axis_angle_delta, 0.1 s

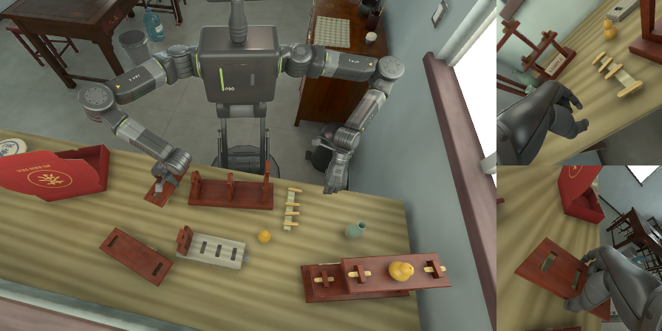R 378 -305 79, 0 0 -100, -42 -91 0, 55, tips 15 -1 124, 15 96 125, 7 43 69, -10 40 61, -21 39 55. L 416 337 73, 0 0 -100, -97 25 0, 11, tips 15 -28 124, 15 -65 125, 6 -43 74, -10 -40 66, -21 -39 60. Base. Camera 827 25 947, -51 0 -86, 2 100 -1

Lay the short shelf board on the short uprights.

right position: -0.9 1.4 5.0; rotation: 0.00 0.01 1.00 8.0; gripper: 4.1; thumb: 0.1 2.2 0.1; index: 0.1 -2.2 0.1; middle: 0.0 0.0 -0.3; ring: 0.0 0.0 -0.3; little: 0.0 0.0 -0.2
left position: 0.0 0.0 0.0; rotation: -0.99 -0.12 0.08 0.1; gripper: 1.2; thumb: 0.0 0.0 0.0; index: 0.0 0.0 0.0; middle: 0.0 0.0 0.0; ring: 0.0 0.0 0.0; little: 0.0 0.0 0.0
base: 0.0 0.0 0.0
